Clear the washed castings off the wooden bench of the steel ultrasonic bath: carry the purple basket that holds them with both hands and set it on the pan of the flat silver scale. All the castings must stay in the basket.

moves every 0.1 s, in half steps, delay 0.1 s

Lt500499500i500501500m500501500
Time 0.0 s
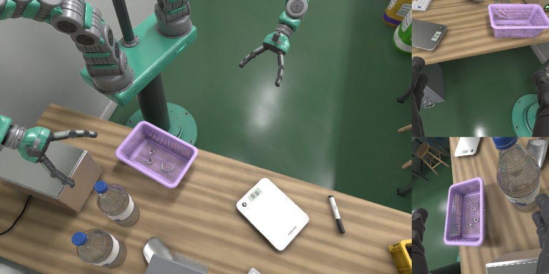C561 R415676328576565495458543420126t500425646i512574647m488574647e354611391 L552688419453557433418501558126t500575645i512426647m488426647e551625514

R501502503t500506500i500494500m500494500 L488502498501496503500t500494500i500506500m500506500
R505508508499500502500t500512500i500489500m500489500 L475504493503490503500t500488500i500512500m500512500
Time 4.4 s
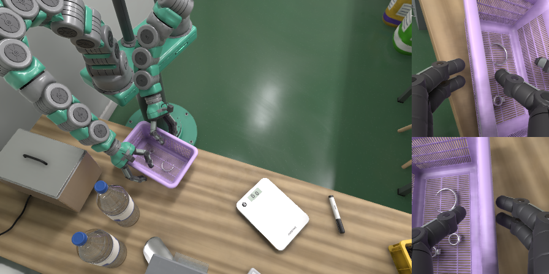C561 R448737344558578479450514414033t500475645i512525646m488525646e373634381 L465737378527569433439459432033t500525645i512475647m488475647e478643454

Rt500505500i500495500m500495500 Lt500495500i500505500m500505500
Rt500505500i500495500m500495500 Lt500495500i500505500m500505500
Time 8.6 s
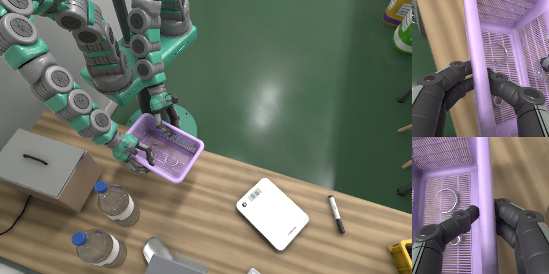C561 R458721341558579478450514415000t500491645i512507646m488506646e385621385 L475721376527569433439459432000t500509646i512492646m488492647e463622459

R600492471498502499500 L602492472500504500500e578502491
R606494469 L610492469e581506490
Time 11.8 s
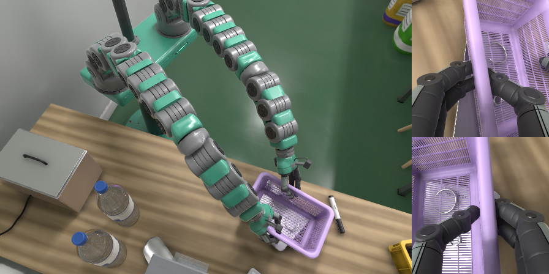C561 R560733288557578475446514417000t500492645i512507646m488507646e482660352 L578733321524569432436458436000t500509646i512493646m488493646e533673424

R500500500
hold
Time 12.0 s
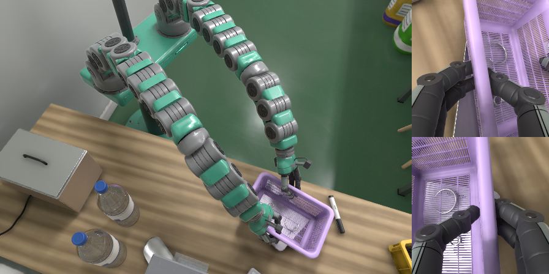C561 R560733288557578475446514417000t500492645i512507646m488507646e482660352 L578733321524569432436458436000t500509646i512493646m488493646e533673424

hold
Lt500488494i500506497m500506497
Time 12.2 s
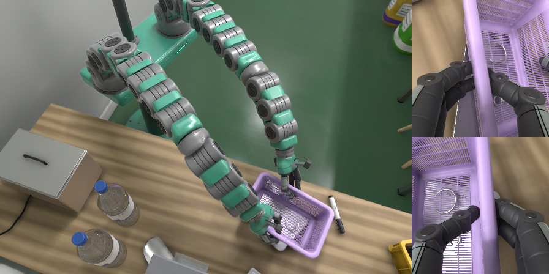C561 R560733288557578475446514417000t500492645i512507646m488507646e482660352 L578733321524569432436458436000t500509646i512493646m488493646e533673424

Rt500508496i500495498m500496498 Lt500491496i500505498m500504498
Rt500503499i500498500m500499500 Lt500497499i500502500m500502500
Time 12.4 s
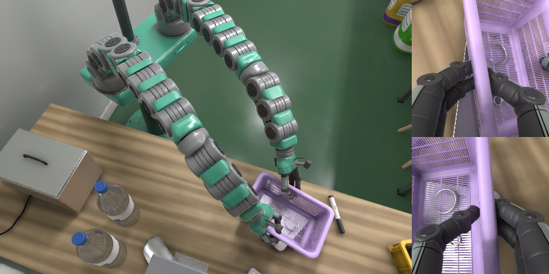C561 R560733288557578475446514417000t500492645i512507646m488507646e482660352 L578733321524569432436458436000t500509646i512492646m488493646e533673424

Rt500499500i500501500m500501500 Lt500501500i500499500m500500501
Rt500499500i500501500m500501500 Lt500501500m500499500
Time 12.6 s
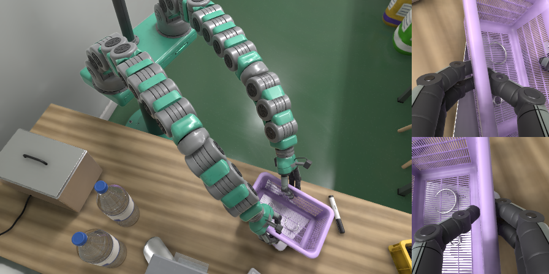C561 R560733288557578475446514417000t500491645i512508647m488508646e482660352 L578733321524569432436458436001t500510646i512492647m488492647e533673424

Rt500498500i500502500m500502500 Lt500502500i500498500m500498500
Rt500498500i500502500m500502500 Lt500502500i500497500m500497500
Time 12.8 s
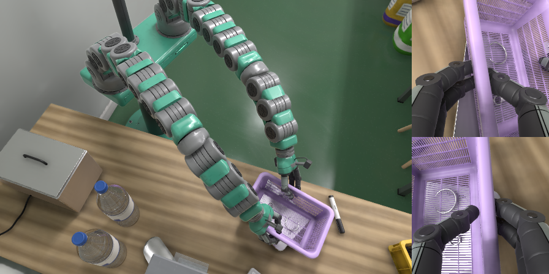C561 R560733288557578475446514417002t500490645i512509646m488509646e482660352 L578733321524569432436458436003t500511646i512491647m488491647e533673424

Rt500494500i500506500m500506500 Lt500505500i500494500m500494500
Rt500489500i500511500m500511500 Lt500510499i500490500m500489500
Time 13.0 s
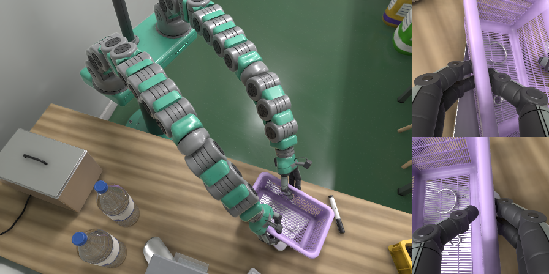C561 R560733288557578475446514417006t500487645i512511646m488511646e482660352 L578733321524569432436458436008t500513646i512489647m488489647e533673424

Rt500486500i500515500m500515500 Lt500514499i500485500m500485500
hold
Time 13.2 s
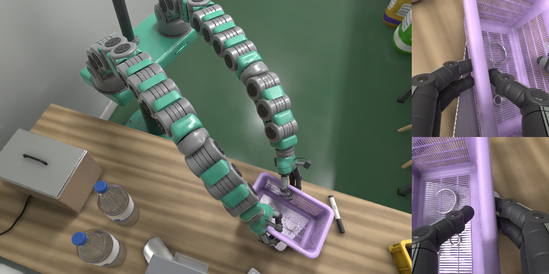C561 R560733288557578475446514417018t500481645i512516646m488516646e482660352 L578733321524569432436458436018t500519646i512484647m488483647e533673424

Rt500494500 Li500493500
hold
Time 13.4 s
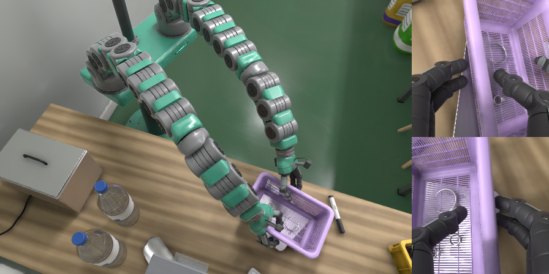C561 R560733288557578475446514417034t500474645i512525646m488525646e482660352 L578733321524569432436458436035t500527645i512475647m488475647e533673424

R500498500t500497500i500503500m500503500 L500498500t500502500i500498500m500498500
R493492497t500497500i500503500m500504500 L500490506t500503500i500497500m500497500
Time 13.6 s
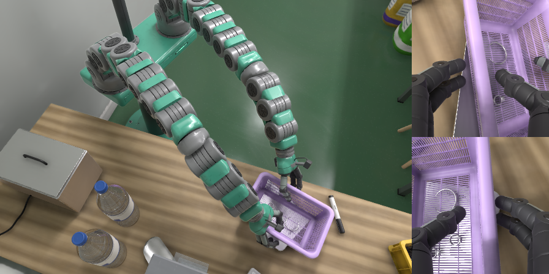C561 R560733288557578475446514417036t500473645i512526646m488526646e482660352 L578733321524569432436458436036t500527645i512474647m488474647e533673424

R484482496t500497500i500503500 L498480512
R477464498t500496500i500505500m500505500 L495464519t500504500i500495500m500495500
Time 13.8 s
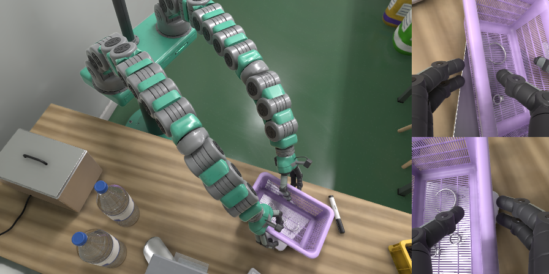C561 R559731287557578475446514417040t500471645i512528647m488528646e481658352 L578730322524569431436458436040t500529645i512472647m488472647e533670425

R472448500t500497500i500503500m500503500 L490450526t500502500i500497500m500498500
R463430503t500495500i500505500m500505500 L485426539t500505500i500494500m500495500
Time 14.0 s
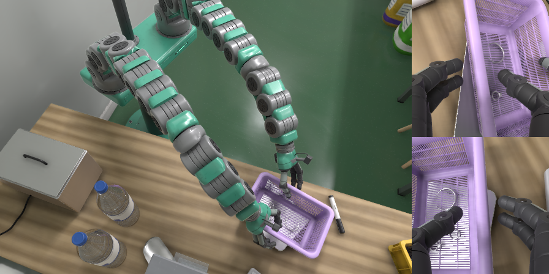C561 R556726287557578475446514417045t500469645i512531647m488531646e478654352 L577725325524568431436458436044t500531645i512470647m488470647e532664427

R453418506t500497500i500503500m500503500 L479420552t500502500i500498500m500498500
R446412514t500494500i500506500m500506500 L473410560t500506500i500494500m500494500
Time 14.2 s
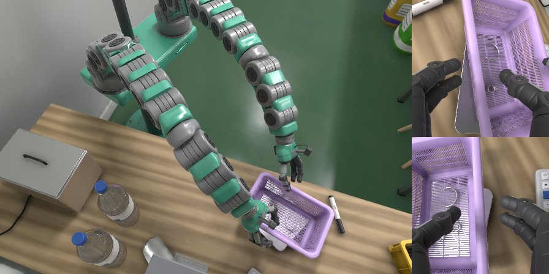C561 R551717288558578475446513417050t500466645i512533647m488533646e474646354 L575717330524568431436458436049t500533645i512467647m488468647e529653432

R443424521t500497500i500503500m500503500 L470422563t500502500i500498500m500497500
R448436525t500494500i500506500m500506500 L469440559t500507500i500493500m500493500
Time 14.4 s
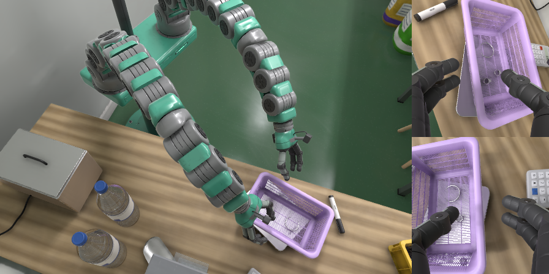C561 R546711289558578475446514417054t500464645i512535647m488535646e471642355 L573711335524568431436458436053t500535645i512466647m488466647e527647435

R456456526t500497500i500503500m500503500 L473456550t500502500i500498500m500498500
R467472524t500494500i500506500m500506500 L480470537t500507500i500493500m500493500
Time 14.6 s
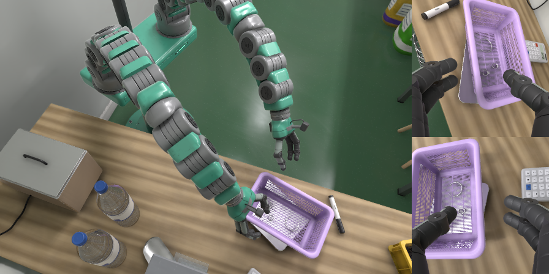C561 R540704293558578475446513417060t500461645i512538647m488538646e463632359 L569703342524568431436458436059t500539645i512462647m488463647e523635442

R478484518i500505500 L486486527
L493492512
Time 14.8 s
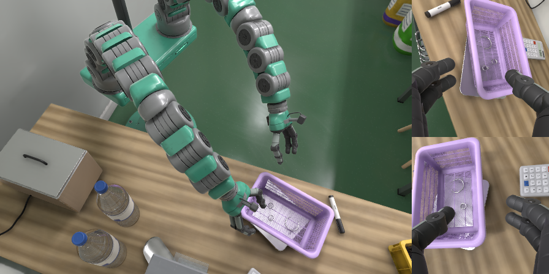C561 R538702295558578475446513417066t500458645i512541647m488541646e461629361 L567702345524569431436458436066t500542645i512459647m488459647e521631444

R497498503
hold
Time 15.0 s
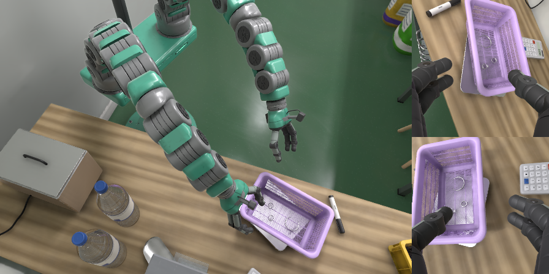C561 R537702295557578475446514417068t500457645i512542647m488542646e461628361 L567702346524569431436458436069t500543645i512458647m488458647e521631445

hold
hold
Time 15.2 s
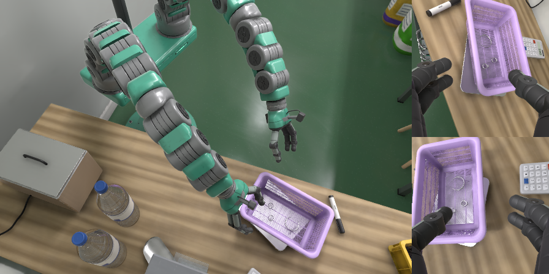C561 R537702295557578475446514417069t500457645i512543647m488542646e461628361 L567702346524569432436458436069t500544645i512458647m488458647e521631445

hold
hold
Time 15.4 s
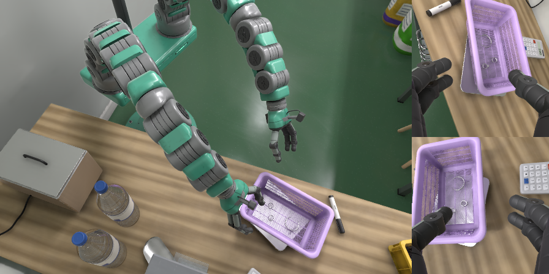C561 R537702295557578475446514417069t500457645i512543647m488542646e461628361 L567702346524569432436458436069t500544645i512458647m488458647e521631445

hold
hold
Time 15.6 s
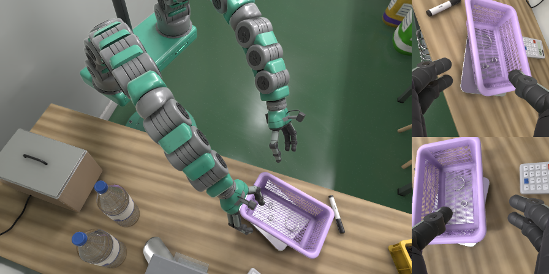C561 R537702295557578475446514417069t500457645i512543647m488542646e461628361 L567702346524569432436458436069t500544645i512458647m488458647e521631445

hold
hold
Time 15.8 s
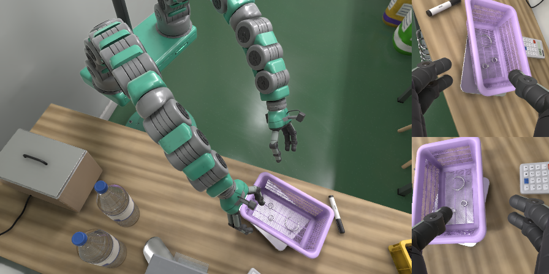C561 R537702295557578475446514417069t500457645i512543647m488542646e461628361 L567702346524569432436458436069t500544645i512458647m488458647e521631445

done
